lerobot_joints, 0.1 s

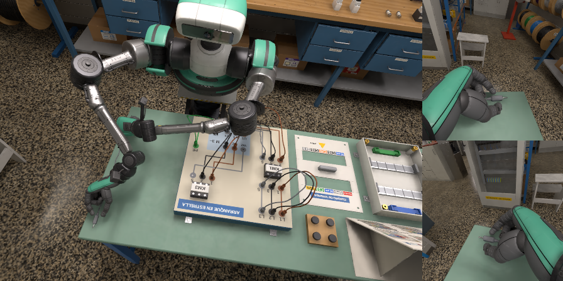R joints 119 39 -125 93 -133 79 -10, 680 -280 40, 70 2 -71, 2 -100 0, 10, tips 15 29 124, 15 65 125, 7 43 74, -10 40 66, -22 39 60. L joints 104 -8 -104 77 -33 41 171, 283 -294 39, -70 -12 -70, -18 98 1, 10, tips 15 -29 124, 15 -65 125, 6 -44 74, -10 -40 66, -21 -39 59. Torso joints 184. Base. Camera 881 65 875, -55 -1 -83, -13 99 7
{"right_j1.pos": 119.4, "right_j2.pos": 38.6, "right_j3.pos": -124.9, "right_j4.pos": 93.4, "right_j5.pos": -133.1, "right_j6.pos": 79.1, "right_j7.pos": -9.6, "right_grip.pos": 10, "right_thumb_x.pos": 15.1, "right_thumb_y.pos": 29.3, "right_thumb_z.pos": 124.1, "right_index_x.pos": 15.0, "right_index_y.pos": 64.8, "right_index_z.pos": 125.3, "right_middle_x.pos": 6.6, "right_middle_y.pos": 43.4, "right_middle_z.pos": 73.8, "right_ring_x.pos": -10.0, "right_ring_y.pos": 40.5, "right_ring_z.pos": 65.8, "right_little_x.pos": -21.7, "right_little_y.pos": 39.2, "right_little_z.pos": 60.0, "left_j1.pos": 103.5, "left_j2.pos": -8.3, "left_j3.pos": -103.7, "left_j4.pos": 77.1, "left_j5.pos": -32.8, "left_j6.pos": 41.0, "left_j7.pos": 171.5, "left_grip.pos": 10, "left_thumb_x.pos": 15.1, "left_thumb_y.pos": -29.4, "left_thumb_z.pos": 124.2, "left_index_x.pos": 15.4, "left_index_y.pos": -64.7, "left_index_z.pos": 125.2, "left_middle_x.pos": 6.3, "left_middle_y.pos": -44.0, "left_middle_z.pos": 74.0, "left_ring_x.pos": -9.7, "left_ring_y.pos": -40.0, "left_ring_z.pos": 65.8, "left_little_x.pos": -21.1, "left_little_y.pos": -39.1, "left_little_z.pos": 59.4, "t1.pos": 183.5, "forward.pos": 0.0, "left.pos": 0.0, "turn_left.pos": 0.0}

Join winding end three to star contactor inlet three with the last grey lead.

{"right_j1.pos": 119.1, "right_j2.pos": 38.6, "right_j3.pos": -125.2, "right_j4.pos": 92.8, "right_j5.pos": -133.6, "right_j6.pos": 78.5, "right_j7.pos": -9.8, "right_grip.pos": 10, "right_thumb_x.pos": 15.0, "right_thumb_y.pos": 29.3, "right_thumb_z.pos": 124.1, "right_index_x.pos": 14.6, "right_index_y.pos": 64.8, "right_index_z.pos": 125.2, "right_middle_x.pos": 6.5, "right_middle_y.pos": 43.4, "right_middle_z.pos": 73.9, "right_ring_x.pos": -10.0, "right_ring_y.pos": 40.5, "right_ring_z.pos": 65.3, "right_little_x.pos": -21.5, "right_little_y.pos": 39.2, "right_little_z.pos": 60.1, "left_j1.pos": 103.3, "left_j2.pos": -8.9, "left_j3.pos": -103.9, "left_j4.pos": 76.8, "left_j5.pos": -32.9, "left_j6.pos": 40.7, "left_j7.pos": 171.4, "left_grip.pos": 10, "left_thumb_x.pos": 15.1, "left_thumb_y.pos": -29.5, "left_thumb_z.pos": 124.2, "left_index_x.pos": 14.9, "left_index_y.pos": -64.6, "left_index_z.pos": 125.3, "left_middle_x.pos": 6.3, "left_middle_y.pos": -43.9, "left_middle_z.pos": 74.0, "left_ring_x.pos": -9.8, "left_ring_y.pos": -40.3, "left_ring_z.pos": 65.2, "left_little_x.pos": -20.8, "left_little_y.pos": -39.1, "left_little_z.pos": 59.3, "t1.pos": 183.5, "forward.pos": 0.0, "left.pos": 0.0, "turn_left.pos": 0.0}
